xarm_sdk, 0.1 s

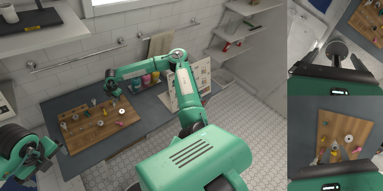R 597 -361 122, 0 0 -100, -100 3 0, 32. L 454 122 371, 0 0 -100, 0 -100 0, 110. Base. Camera 149 98 957, 29 -56 -78, -84 -54 8
right.set_servo_cartesian([596.6, -361.0, 121.7, -180.0, 0.2, -91.8])
right.set_gripper_position(246)
left.set_servo_cartesian([453.9, 121.8, 371.2, -179.9, 0.1, 0.0])
left.set_gripper_position(850)
base.move(0.0, 0.0, 0.0)

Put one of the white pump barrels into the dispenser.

right.set_servo_cartesian([596.3, -362.0, 110.4, -180.0, 0.2, -93.8])
left.set_servo_cartesian([453.8, 121.6, 371.2, -179.9, 0.1, 0.0])
base.move(-0.1, -0.1, 0.0)
